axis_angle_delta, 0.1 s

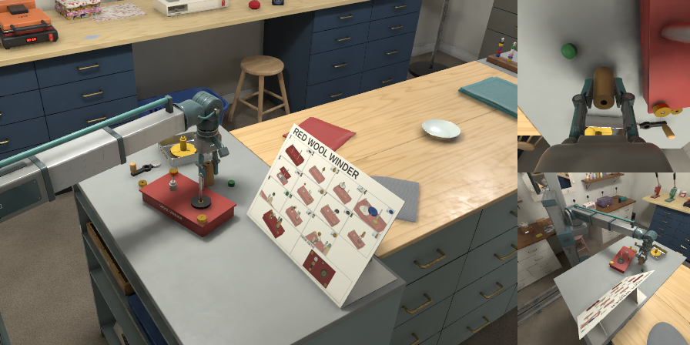R 479 -698 44, 0 0 -100, -41 91 0, 33. Base. Camera -911 -515 986, 80 -20 -56, -22 -98 4

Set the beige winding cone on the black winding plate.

position: 0.0 0.0 0.6; gripper: 2.2
base: 0.0 0.0 0.0
